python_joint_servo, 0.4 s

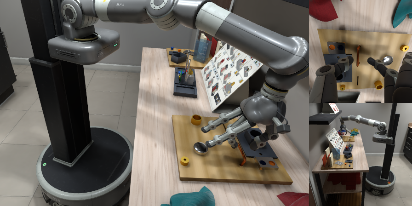R joints 6 76 -39 31 4 100 103, 780 -225 885, -8 -3 -100, -93 -35 8, 40, tips 0 -33 176, 30 123 158, 0 31 178, -30 124 157. Torso joints 746. Base. Camera 643 -781 1329, -24 80 -55, 94 34 8
arm.servo_j([0.112, 1.320, -0.689, 0.542, 0.077, 1.751, 1.800])
arm.gripper.move(0.040)
arm.move_thumb(0.000, -0.033, 0.176)
arm.move_index(0.030, 0.123, 0.158)
arm.move_middle(0.000, 0.031, 0.178)
arm.move_ring(-0.030, 0.124, 0.157)
torso.move(0.746)
base.move(0.000, 0.000, 0.000)

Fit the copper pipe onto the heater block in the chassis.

arm.servo_j([0.120, 1.342, -0.688, 0.510, 0.077, 1.756, 1.807])
arm.gripper.move(0.032)
arm.move_thumb(0.000, -0.028, 0.176)
arm.move_index(0.030, 0.125, 0.157)
arm.move_middle(0.000, 0.027, 0.178)
